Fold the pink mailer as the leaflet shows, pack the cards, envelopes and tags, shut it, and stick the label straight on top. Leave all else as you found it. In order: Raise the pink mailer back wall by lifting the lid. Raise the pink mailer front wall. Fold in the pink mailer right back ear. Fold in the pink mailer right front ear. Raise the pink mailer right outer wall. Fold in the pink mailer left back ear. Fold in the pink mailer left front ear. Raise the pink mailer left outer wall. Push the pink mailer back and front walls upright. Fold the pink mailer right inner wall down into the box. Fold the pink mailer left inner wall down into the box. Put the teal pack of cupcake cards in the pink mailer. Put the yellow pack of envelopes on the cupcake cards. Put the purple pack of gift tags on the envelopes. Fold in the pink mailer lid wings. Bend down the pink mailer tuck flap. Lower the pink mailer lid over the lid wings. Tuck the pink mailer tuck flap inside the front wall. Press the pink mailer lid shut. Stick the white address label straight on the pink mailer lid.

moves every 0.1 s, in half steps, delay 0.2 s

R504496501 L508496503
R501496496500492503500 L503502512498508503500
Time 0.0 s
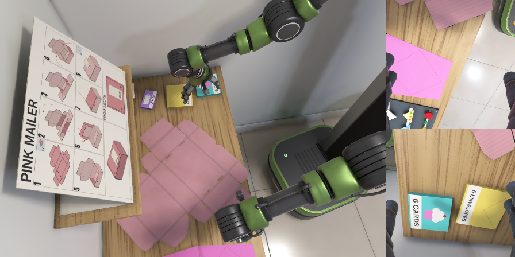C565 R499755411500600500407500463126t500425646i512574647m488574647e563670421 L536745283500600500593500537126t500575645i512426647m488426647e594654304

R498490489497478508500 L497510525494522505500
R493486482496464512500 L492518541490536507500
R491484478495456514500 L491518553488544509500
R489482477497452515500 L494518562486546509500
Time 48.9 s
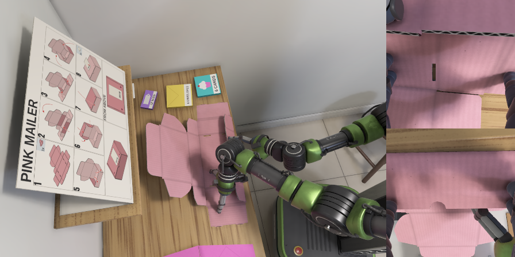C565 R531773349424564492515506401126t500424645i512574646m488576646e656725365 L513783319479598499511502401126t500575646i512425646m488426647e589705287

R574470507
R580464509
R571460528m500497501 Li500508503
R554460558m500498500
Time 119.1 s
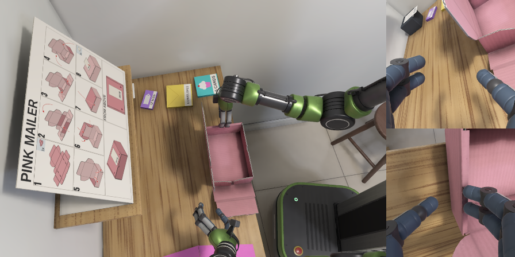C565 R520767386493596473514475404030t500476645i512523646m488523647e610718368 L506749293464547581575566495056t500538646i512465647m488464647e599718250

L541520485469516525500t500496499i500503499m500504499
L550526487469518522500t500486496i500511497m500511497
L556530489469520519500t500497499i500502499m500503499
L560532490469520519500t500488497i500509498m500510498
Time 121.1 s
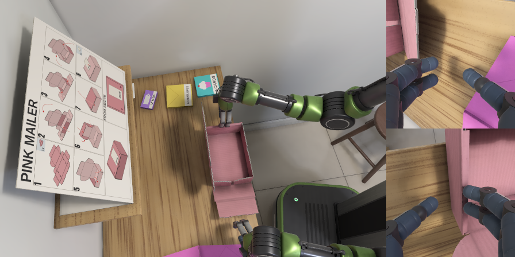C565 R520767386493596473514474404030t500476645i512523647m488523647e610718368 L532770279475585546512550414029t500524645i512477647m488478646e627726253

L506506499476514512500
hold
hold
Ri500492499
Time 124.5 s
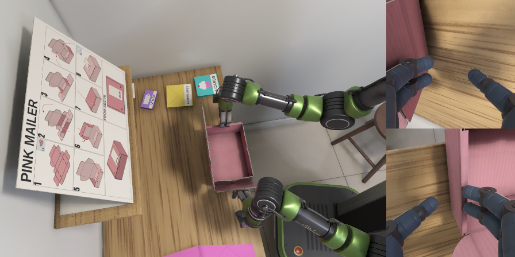C565 R520767386493596473514475404030t500476645i512522646m488523647e610718368 L530763304471588537501539408044t500531645i512471647m488468646e620724260

L490484570513504502500
L490482570504502501500m500499500
Ri500495501 L490488570494498498500m500500501
Ri500496501 L492498568484496498500m500501500
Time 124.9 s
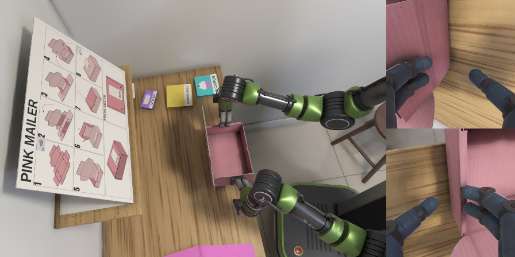C565 R520767386493596473514475404029t500476645i512521646m488523647e610718368 L529761314471585544499546411046t500531645i512470647m488467646e617723263

Ri500497501 L493508567475494497500
Ri500498501 L495520561471492496500m500501500
L495532554468492496500i500494501
Ri500498501 L496542542468492496500i500490502
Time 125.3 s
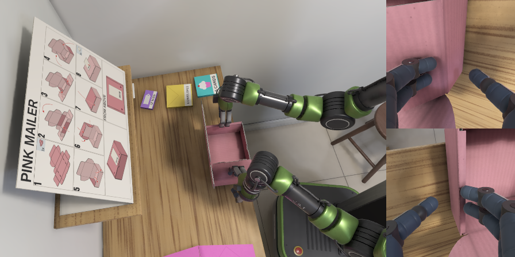C565 R520767386493596474514475404029t500476645i512521646m488523647e610718368 L527762324472589535502537407040t500531645i512477645m488470646e611720270

L499546532472492497500i500488503
Ri500498502 L500550520478494496500i500489503m500501500
L500550510485496494500i500492502
Ri500497502 L500550503489498492500
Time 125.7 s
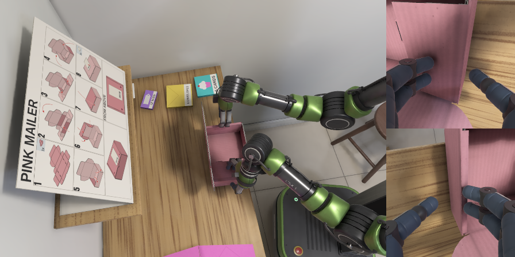C565 R520767387493596473514475404030t500476645i512523646m488523647e610718368 L527768329472594520506522403046t500531645i512468647m488469647e606717278

L501550498494498488500i500499500
L501548496497498488500i500502500
L500546490498498489500t500496500i500499499
L501536488499500492500t500488500i500500499
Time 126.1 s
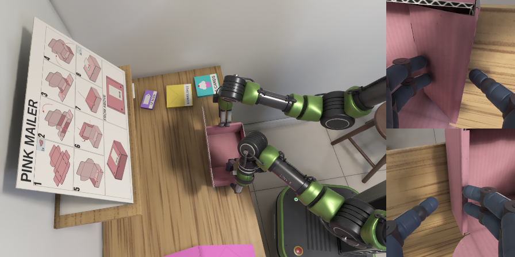C565 R520767387493596473514475404030t500476645i512523647m488523647e610718368 L527776330477596515508518402048t500531645i512464647m488470647e603715281

L502528487i500500499
Ri500497501 L504516488t500488500m500501500
L503510490500500497500t500494500m500501500
L502504491t500494497i500507499m500507499
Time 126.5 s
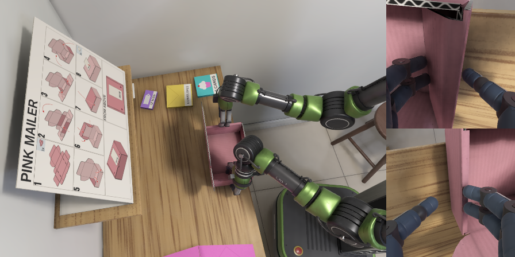C565 R520767387493596473514474404030t500476645i512523647m488523647e610718368 L527780328480597515509517402037t500520645i512464646m488469647e602714281

L502502494t500486492i500516497m500517496
L502500494500500500500t500477486i500524494m500525493
L501496496
Lt500479489i500518495m500522493
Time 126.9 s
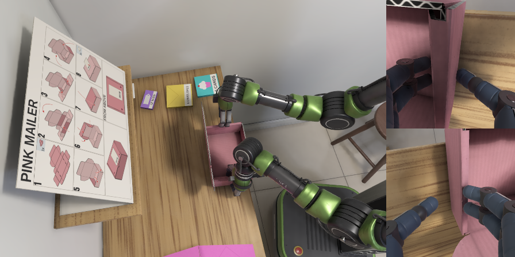C565 R519767387493596473514475404030t500476645i512523646m488523647e610718368 L528781327481597515509517402021t500512642i512473645m488475645e602714280

L501494496t500480490
L501494496
L501494496
Lt500480490i500517495m500521493
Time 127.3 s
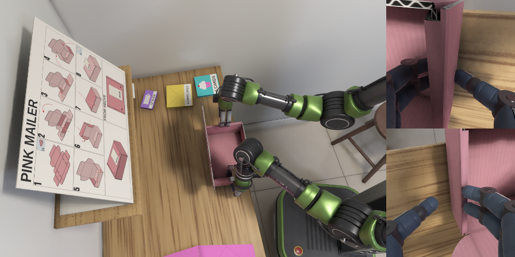C565 R519767387493596473514475404030t500476645i512523646m488523647e610718368 L528780326481597515509517402016t500510641i512476645m488477645e603715280

L501496498
Ri500499502 L500496500
Lt500481490m500518494
Lt500481491i500511497
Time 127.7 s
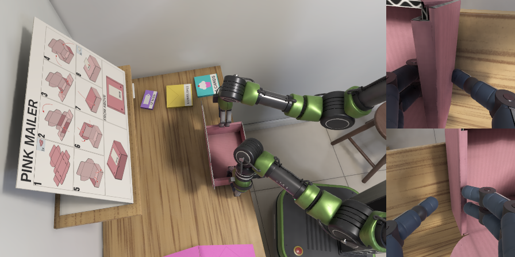C565 R519767387493596474514475404029t500476645i512521646m488523647e610718368 L528780326481597515509517402008t500507641i512482643m488483644e603715280

Ri500501503 L500496503t500481491
Li500510498m500516495
Ri500502503 Lt500481490i500511497m500517494
Lt500481489i500512496m500518493
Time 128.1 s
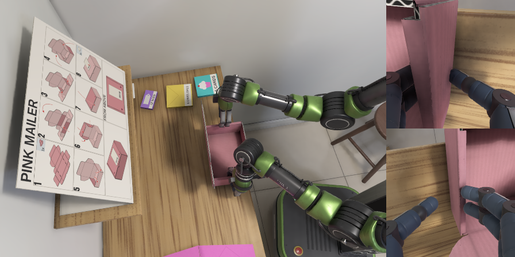C565 R520767387493596474514475404029t500476645i512521646m488523647e610718368 L528780325481597515509517402004t500505641i512484644m488484644e603715280

Ri500503503
Ri500504503 Lt500479488i500513495
hold
R505516496i500504503 L499500504
R505508496i500505503 L499502504
R505498496 L499506504
R505486496i500505503 L499508504
R505476496 L501508506
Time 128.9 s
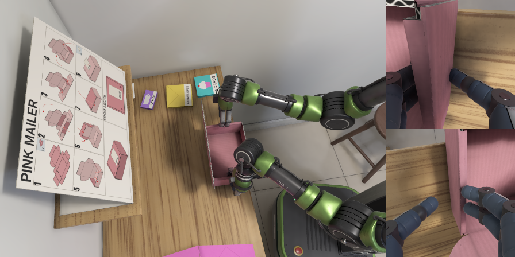C565 R520767387493596474514475404029t500476645i512522647m488523647e610718368 L528780325481597515509517402003t500505642i512484644m488485644e603715280

R504466498i500501500 L502502501t500480489m500519492
R504462498i500498498 L501496498
R502462497 L485494494500498500500
R501464498i500498498 L467496491
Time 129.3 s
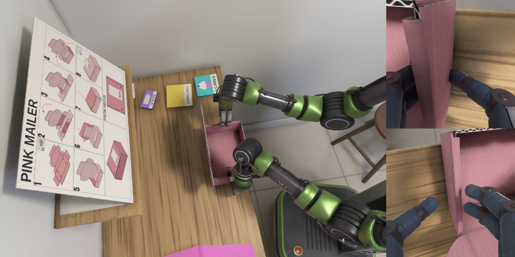C565 R520764387493596474514476404031t500476645i512525649m488523647e611719368 L527781326481597515509517402003t500504642i512484644m488484645e603715280

R500474497 L451498489500496500500t500482490i500513495
L442498487500494500500
L441498489t500483490i500512495m500518493
L444498488500494500500t500487493i500509497m500513495
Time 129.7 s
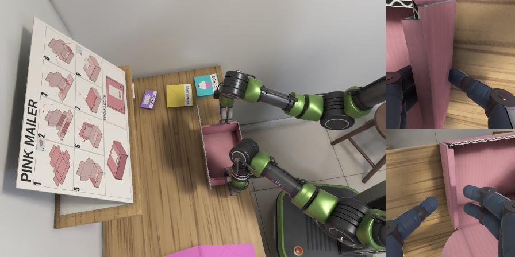C565 R520759386493596475514476404030t500476645i512523647m488523647e610718368 L523781325481597515510517402004t500504642i512484644m488484645e598712282

L460498490t500495498i500503499m500505499
Lt500501500i500499500m500499500
Lt500502500i500498500m500498500
Lt500503500i500497500m500497500
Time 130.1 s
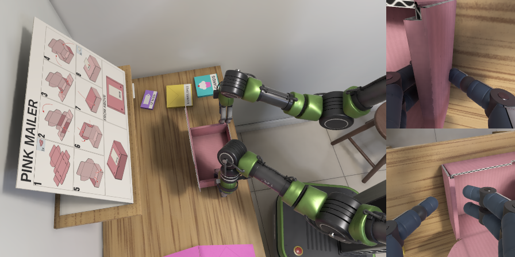C565 R520758386493596475514476404030t500476645i512523646m488523647e610718368 L514781324481597514513517402005t500505643i512483645m488483645e592708284

Lt500504500i500496500m500497500
Lt500515501i500492500m500493500
Lt500515502i500494501m500494501
Lt500512502i500497501m500497501
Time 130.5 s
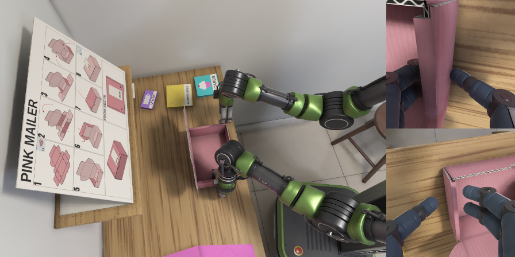C565 R520758386493596475514476404030t500476645i512523646m488523647e610718368 L514780324480597514513517402012t500509643i512480645m488480646e592708284

Li500502502m500501501
Lt500502501
hold
L501498498t500501500i500501500
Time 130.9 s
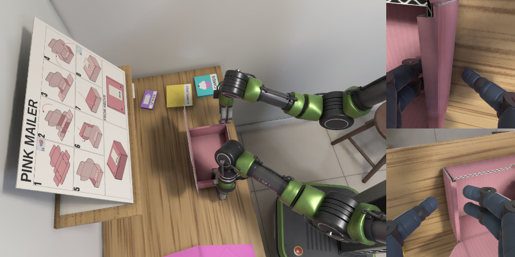C565 R520758386493596475514476404030t500476645i512523646m488523647e610718368 L514780324480597514513517402030t500523645i512476646m488476647e592708284

L500490500t500501500
L499480502503500500500
L499460502506500499500
L500442500507502498500
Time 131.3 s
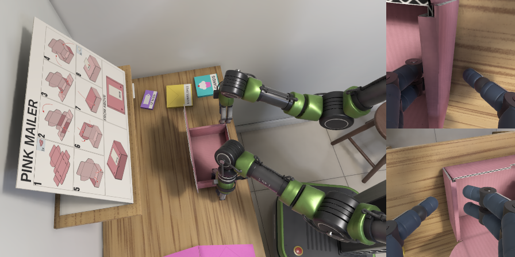C565 R520758386493596475514476404030t500476645i512523646m488523647e610718368 L513780324480597514513517402030t500524645i512477647m488477647e592708284

L501428498507502498500
L501424496508502496500
L503436490508500496500
L504452481508500493500
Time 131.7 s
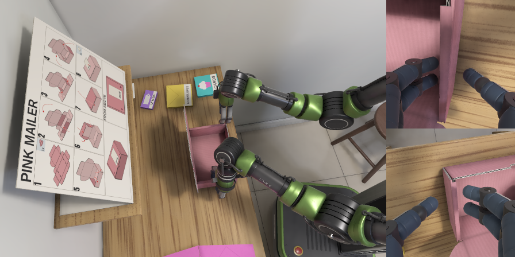C565 R520758386493596475514476404030t500476645i512523646m488523647e610718368 L513770324482597518513520403030t500524645i512477647m488477647e592709282

L507472470506500495500
L508484466505500494500
L506494472
hold
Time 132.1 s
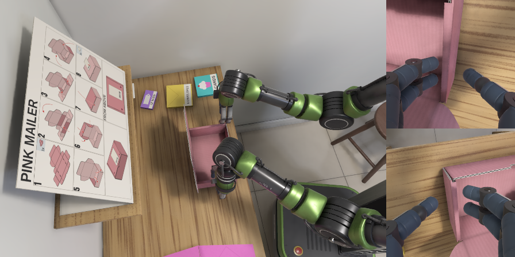C565 R520759386493596475514476404030t500476645i512523646m488523647e610718368 L514764321485597521513523404030t500524645i512477647m488477647e593710279

R503498500
hold
L503498500
hold
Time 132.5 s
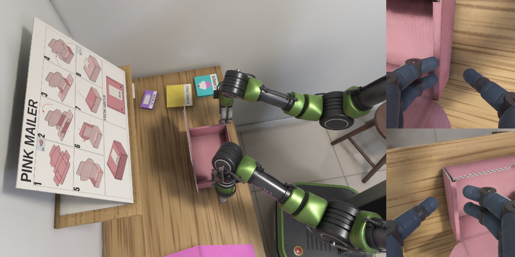C565 R520758387493596475514476404030t500476645i512523646m488523647e610718368 L514764319486597522514524404030t500524645i512477647m488477647e593711278

hold
hold
L502498497
L501496496
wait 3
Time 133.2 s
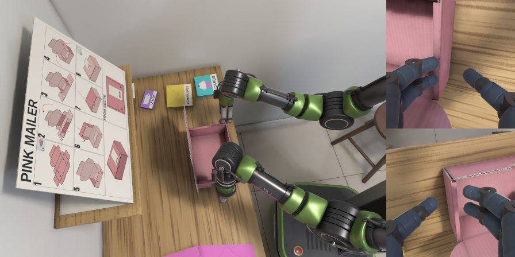C565 R520758387493596475514476404030t500476645i512523646m488523647e610718368 L514764319486597522514524404030t500524645i512477647m488477647e593711278

L503506500502502501500
L504514501
L504520501
L504520501
L503518500
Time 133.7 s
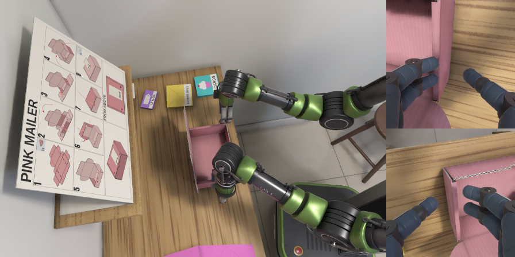C565 R520758387493596475514476404030t500476645i512523646m488523647e610718368 L514765319486596522513524404030t500524645i512477647m488477647e593711278

L504520498
L502524497i500499501
L504528495
L504532495
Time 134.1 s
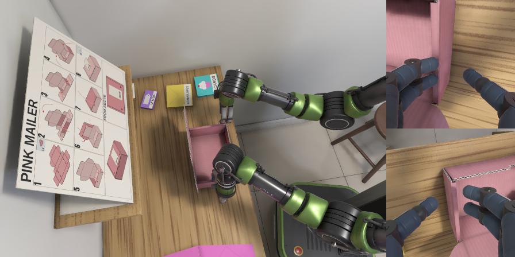C565 R520758386493596475514476404030t500476645i512523646m488523647e610718368 L514766320485596524513526404030t500524645i512477645m488477647e593711278

L504534495i500500503
hold
L504532495494500498500i500500504
hold
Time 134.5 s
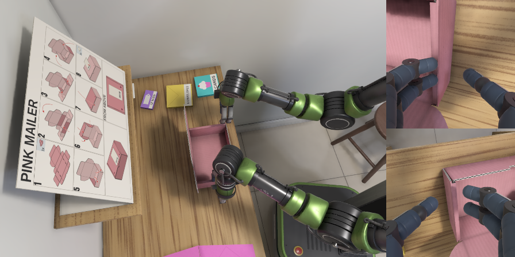C565 R520758386493596475514476404030t500476645i512523646m488523647e609718368 L514767320485596525512527404030t500524645i512476644m488477647e593711278

Li500500505m500499500
hold
Li500501505
L505532496i500501505
Li500501506
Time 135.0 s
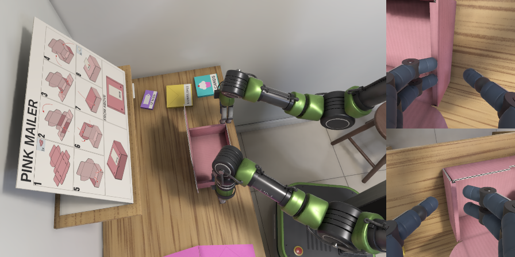C565 R520758386493596475514476404030t500476645i512523646m488523647e609718368 L514767320486596526512527405031t500524645i512476645m488477646e593711278

R497500500t500496500i500504500m500504500 L505528496m500501500
R496502509502500501500t500487500i500513500m500513500 L505510496
R492504521t500479500i500521500m500521500 L505490496i500500505
R490504530503500502500t500474500i500526500m500526500 L504468498
R491504533504500501500t500472500i500528500m500528500 L502450494496498502500
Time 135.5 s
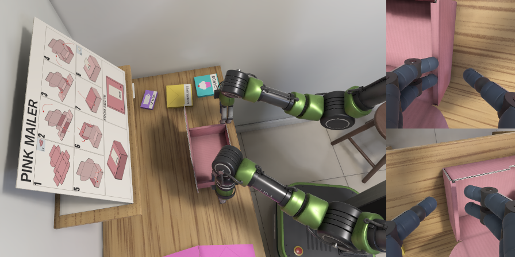C565 R520758387493597475514476404043t500469646i512529647m488529647e609718368 L514766319487596525512527405030t500524645i512477648m488477646e593711278

R494502535506500502500t500473500i500527500m500527500 L497442468506494509500i500499500
R495502534t500477500i500523500m500523500 L494448434517490515500i500500497
R495502534505500504500t500486499i500515499m500515499 L490460406525486521500i500500496
R492502531505500504500 L486468398526484522500
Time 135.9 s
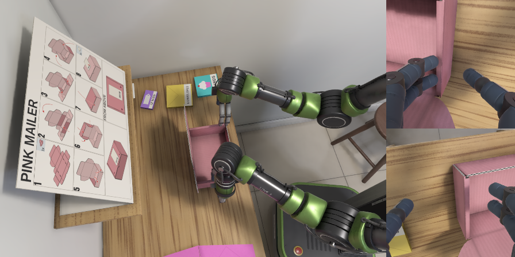C565 R518760393492597477514478404108t500437646i512562647m488562647e608718370 L513760318485596525513527405030t500524645i512477650m488477646e595713275

R491504533505500504500 L489478420523486517500
R489506534506500502500 L494488454513492510500
R491506536506500502500
R491506536
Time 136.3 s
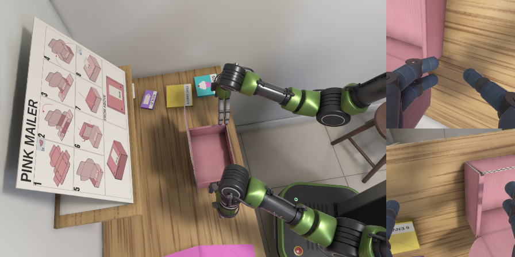C565 R517760398491597479515481403126t500427645i512572647m488572647e607717371 L511755304473590535517540410030t500524645i512477647m488477646e601718267

R493506537505500504500
R492504534505500504500
R492504534505500504500
R492504531506500502500
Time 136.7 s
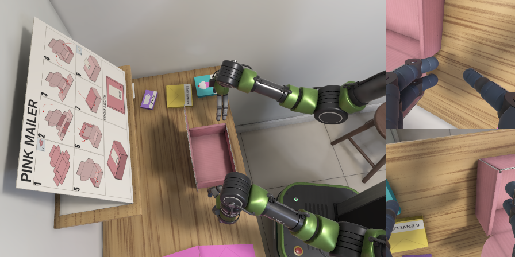C565 R515761403490598481515483403126t500427645i512572647m488572647e606716373 L511755303472589536518542411030t500524645i512477647m488477646e601718266

R492504534
R492504534506500502500
R491504536
R491504536505500504500
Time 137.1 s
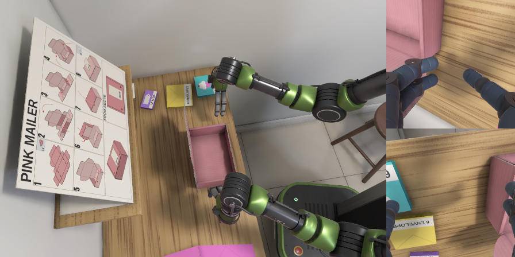C565 R514762409489598484515486402126t500427645i512572646m488572647e605715375 L511755303472589536518542411030t500524645i512477647m488477646e601718266

R492504534505500504500
R492504534505500504500
R492504534506500502500
R492504534
